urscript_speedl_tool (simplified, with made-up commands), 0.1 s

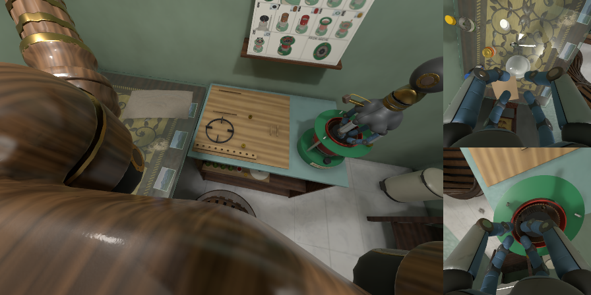R 521 531 308, 1 100 0, 97 -1 23, 28, tips 0 -24 179, 24 0 179, 0 24 179, -24 0 179. L -694 345 169, -1 100 0, 69 0 72, 50, tips 0 35 179, 35 0 178, 0 -34 179, -35 0 179. Base. Camera 1557, 0 91 42, 100 0 0

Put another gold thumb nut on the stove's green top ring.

right: speedl(in_tool([0.071, -0.137, 0.004, 0.03, 0.02, -0.74]), a=5)
right: rq_move(218)
right: set_thumb([0.000, 0.000, 0.000])
right: set_index([0.000, 0.000, 0.000])
right: set_middle([0.000, 0.000, 0.000])
right: set_ring([0.000, 0.000, 0.000])
left: speedl(in_tool([0.000, 0.000, 0.000, 0.00, 0.00, 0.00]), a=5)
left: rq_move(190)
left: set_thumb([0.000, 0.000, 0.000])
left: set_index([0.000, 0.000, 0.000])
left: set_middle([0.000, 0.000, 0.000])
left: set_ring([0.000, 0.000, 0.000])
set_base([0.000, 0.000, 0.00])
